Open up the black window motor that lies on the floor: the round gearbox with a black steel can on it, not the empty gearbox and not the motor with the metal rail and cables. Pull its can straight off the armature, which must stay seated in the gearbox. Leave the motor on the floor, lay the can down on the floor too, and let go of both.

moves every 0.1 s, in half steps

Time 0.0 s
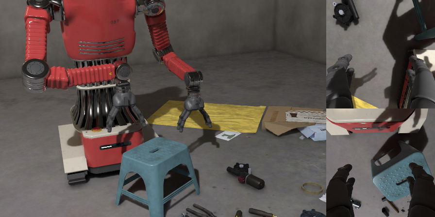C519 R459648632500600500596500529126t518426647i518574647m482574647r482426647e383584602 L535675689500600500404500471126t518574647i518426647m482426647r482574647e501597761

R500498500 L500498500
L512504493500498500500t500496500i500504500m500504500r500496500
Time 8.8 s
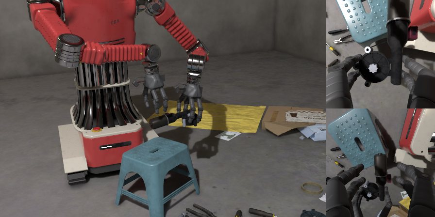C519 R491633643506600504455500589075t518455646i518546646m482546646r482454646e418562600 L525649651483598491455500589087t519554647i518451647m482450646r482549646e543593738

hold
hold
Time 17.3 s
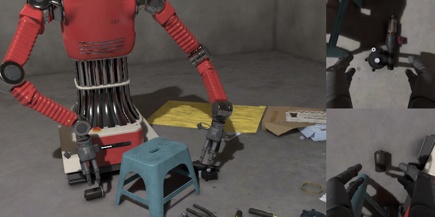C519 R419699620507600502461501592084t518450647i518550647m482550647r482450647e356584604 L549700661476597505537504593125t519570646i518429647m482429646r482571646e546596723

R500456500 L500456500
R500472500 L500474500
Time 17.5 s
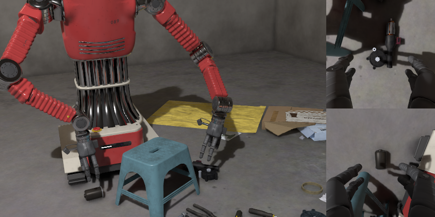C519 R419694620507600502461500592084t518450647i518550647m482550647r482450647e354582603 L549695661476597505537504593125t519570646i518429647m482429646r482571646e548594725

L500488500
hold
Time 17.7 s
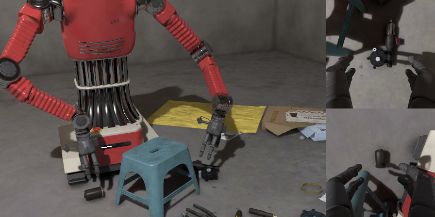C519 R419693620507600503461500592084t518450647i518550647m482550647r482450647e354581602 L549694661476597506537504593125t519570646i518429647m482429646r482571646e548594726

hold
hold
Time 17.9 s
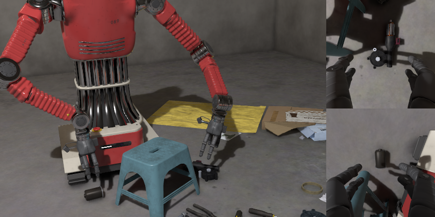C519 R419693620507600503461500592084t518450647i518550647m482550647r482450647e354581602 L549694661476597506537504593125t519570646i518429647m482429646r482571646e548594726

hold
hold
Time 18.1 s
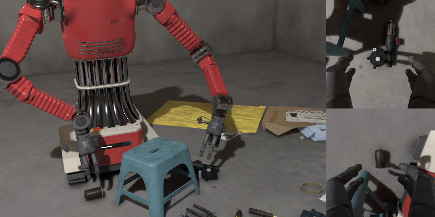C519 R419693620507600503461500592084t518450647i518550647m482550647r482450647e354581602 L549694661476597506537504593125t519570646i518429647m482429646r482571646e548594726

hold
hold
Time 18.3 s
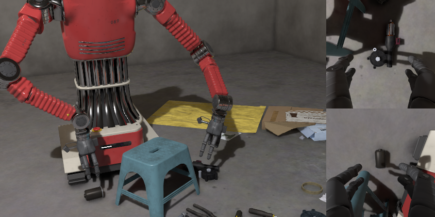C519 R419693620507600503461500592084t518450647i518550647m482550647r482450647e354581602 L549694661476597506537504593125t519570646i518429647m482429646r482571646e548594726

done
